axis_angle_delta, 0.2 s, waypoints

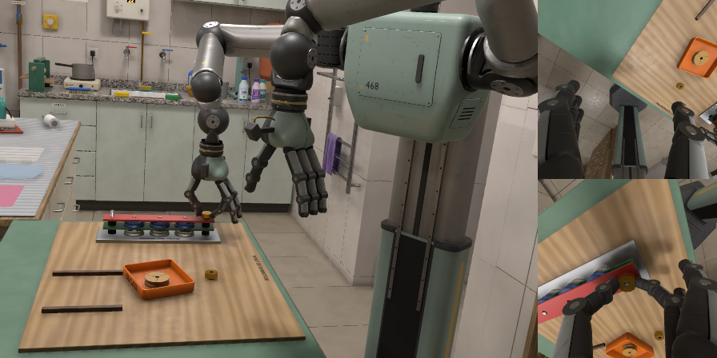R 347 -361 81, 1 0 -100, -58 82 -1, 19, tips 0 -20 144, 23 78 145, 0 17 145, -23 78 145. L 542 63 262, 0 0 -100, 0 -100 0, 126, tips 0 76 145, 23 -74 147, 0 -74 147, -23 -74 147. Base. Camera 1247 709 527, -70 -67 -24, -71 70 9

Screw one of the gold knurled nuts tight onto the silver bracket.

right position: -0.1 0.1 0.1; rotation: 0.00 0.00 -1.00 26.8; gripper: 0.5; thumb: 0.0 2.7 -1.3; index: 0.0 0.0 0.0; middle: 0.0 -3.8 -2.3; ring: 0.0 0.0 0.0
left position: -0.1 0.0 0.0; rotation: -0.69 -0.72 0.06 0.1
base: 0.0 0.0 0.0
